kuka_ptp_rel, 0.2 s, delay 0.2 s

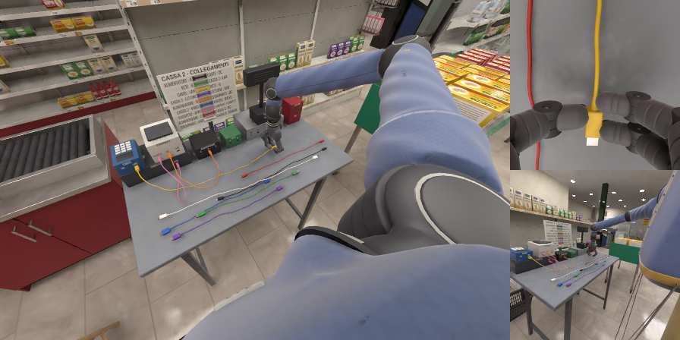R joints 93 65 -117 96 -68 -6 122, 692 -597 32, 1 -9 -100, 100 -4 2, 7, tips 0 -17 158, 15 10 159, -15 15 160. Torso joints 847. Base. Head -36 50. Camera 119 -56 778, 52 -38 -77, -59 -81 0

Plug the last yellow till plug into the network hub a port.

PTP_REL {A1 0.92, A2 -1.30, A3 -0.08, A4 2.61, A5 0.30, A6 -0.14, A7 -9.55}
GRIP(0.0)
SET_torso({t1 -3.1})
